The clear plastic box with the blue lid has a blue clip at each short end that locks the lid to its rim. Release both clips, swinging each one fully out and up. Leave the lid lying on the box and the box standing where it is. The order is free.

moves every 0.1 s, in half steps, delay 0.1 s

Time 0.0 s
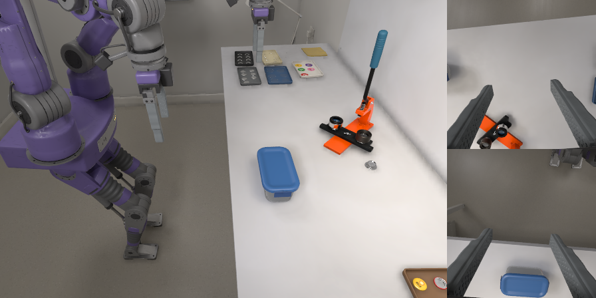C542 R464596375500600500496500600080e373522424 L524596467500600500496500600080e427551494

hold
R507502496499496496500 L502500493501506496500
R519504492495492489500 L505502480503514489500
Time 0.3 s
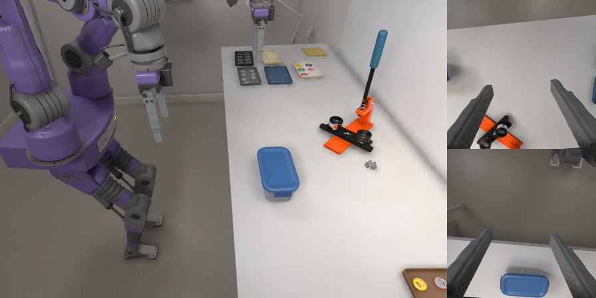C542 R464597374501600500495500600080e373522424 L525596467501600500498500600080e426551493

R530508487491488482500 L506504463506520484500
R540514480489482476500 L506506450506526479500
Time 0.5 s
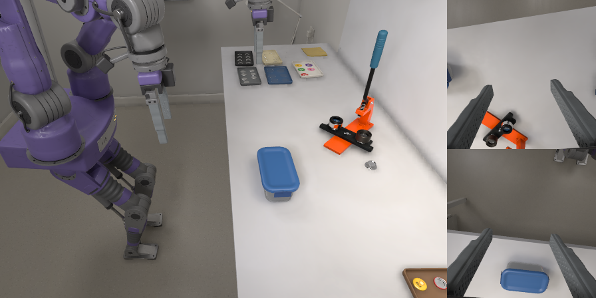C542 R467597373508600497491504600080e372522424 L525596463507600502505498600080e423548492

R549520475490480474500 L507510440506528477500
R553524474488482474500 L509512431505528476500
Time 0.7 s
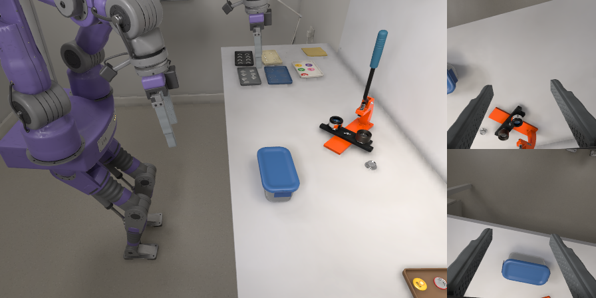C542 R473600370518598494484509598080e372522425 L526597457516599503516495599080e420545491

R555528475488482474500 L509514424505530476500
R556530477488480474500 L507514425508530477500
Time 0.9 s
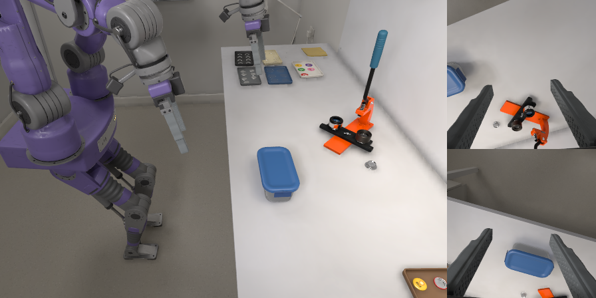C542 R479603368527596491479515597080e373522424 L527599448525597502526491596080e417543489

R553530476488482474500 L507516425508530477500
R552532477488482474500 L507518425505528476500
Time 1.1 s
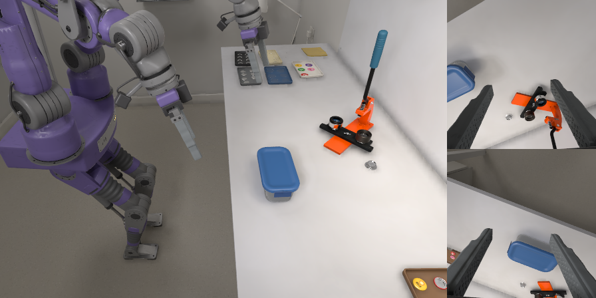C542 R485606365537592489474522594080e375522423 L528601440534594502536485592080e415542487

R550532479488482474500 L508518427505528476500
R548532480488480474500 L508518427506530477500
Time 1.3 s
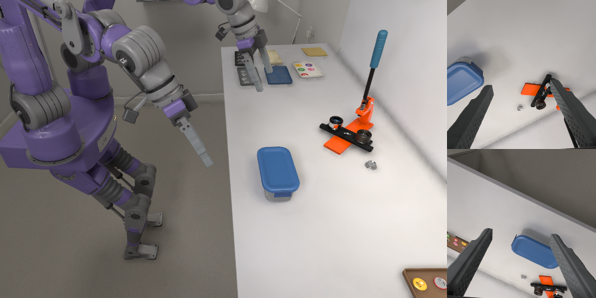C542 R490610363546588488470528591080e377522422 L529603432542591500544480588080e413541485

R548534480488480474500 L507522425506530477500
R549536482488482474500 L507524425505530476500
